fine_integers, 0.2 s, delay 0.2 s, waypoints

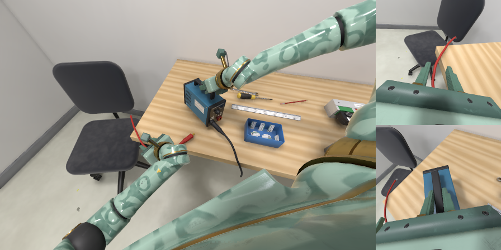R 529 -318 1036, 72 9 -68, 13 -99 1, 20. L 458 -11 897, 76 34 -55, 42 -91 1, 38. Camera 122 -35 1405, 54 -27 -79, -45 -90 0
52884,-31822,103598,-28368,-1818,-12302,1990,45756,-1079,89727,-25456,-5652,-13782,3818

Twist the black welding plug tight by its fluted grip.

55083,-31010,104164,-27271,-4884,-11938,0,45690,-1047,89836,-25455,-5662,-13800,3818
